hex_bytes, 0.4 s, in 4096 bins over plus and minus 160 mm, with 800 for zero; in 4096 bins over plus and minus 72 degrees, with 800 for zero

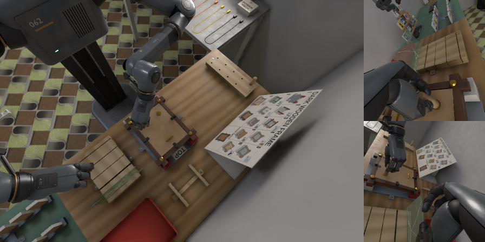R -285 558 23, 1 100 0, 97 -1 23, 9, tips 17 28 108, 25 64 109, 6 44 75, -13 40 66. L -138 690 248, 1 100 -1, 30 0 96, 8, tips 17 -34 123, 25 -59 125, 6 -57 125, -13 -40 61. Base. Camera 805, 4 94 34, 100 -4 0

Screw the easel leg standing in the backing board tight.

800800800800800800E908008008008008008008008008008008008007EF7FF7F380F7F7CEDFFF7F48007FF8008008008008008007FF7F37E8800800800
